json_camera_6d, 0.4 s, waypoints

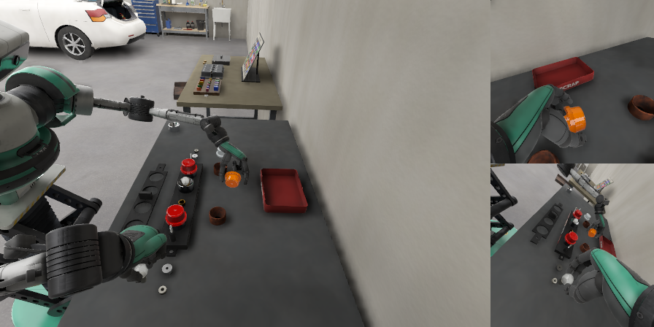R -202 204 478, -4 81 59, 13 -58 81, 15, tips 14 32 124, 24 63 125, 6 60 125, -10 43 55, -22 42 50. L -40 58 885, -9 99 8, -99 -10 6, 46, tips 15 -5 124, 16 -88 126, 6 -44 74, -10 -41 65, -22 -40 59. Base. Camera 596, 5 -81 -58
{"right": {"position": [-0.202, 0.204, 0.478], "rotation": [-0.990, -0.111, 0.084, 0.133, -0.577, 0.806], "gripper": 0.015, "thumb": [0.014, 0.032, 0.124], "index": [0.024, 0.063, 0.125], "middle": [0.006, 0.060, 0.125], "ring": [-0.010, 0.043, 0.055], "little": [-0.022, 0.042, 0.050]}, "left": {"position": [-0.040, 0.058, 0.885], "rotation": [-0.069, 0.071, -0.995, -0.993, -0.097, 0.062], "gripper": 0.046, "thumb": [0.015, -0.005, 0.124], "index": [0.016, -0.088, 0.126], "middle": [0.006, -0.044, 0.074], "ring": [-0.010, -0.041, 0.065], "little": [-0.022, -0.040, 0.059]}, "base": [0.000, 0.000, 0.000]}

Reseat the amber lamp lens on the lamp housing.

{"right": {"position": [-0.202, 0.204, 0.478], "rotation": [-0.990, -0.111, 0.084, 0.133, -0.577, 0.806], "gripper": 0.000, "thumb": [0.016, 0.051, 0.118], "index": [0.021, 0.048, 0.120], "middle": [0.006, 0.056, 0.123], "ring": [-0.011, 0.043, 0.056], "little": [-0.022, 0.042, 0.050]}, "left": {"position": [-0.045, 0.052, 0.881], "rotation": [-0.069, 0.071, -0.995, -0.993, -0.097, 0.062], "gripper": 0.050, "thumb": [0.015, -0.002, 0.124], "index": [0.015, -0.091, 0.126], "middle": [0.006, -0.043, 0.073], "ring": [-0.010, -0.040, 0.066], "little": [-0.021, -0.039, 0.059]}, "base": [0.000, 0.000, 0.000]}
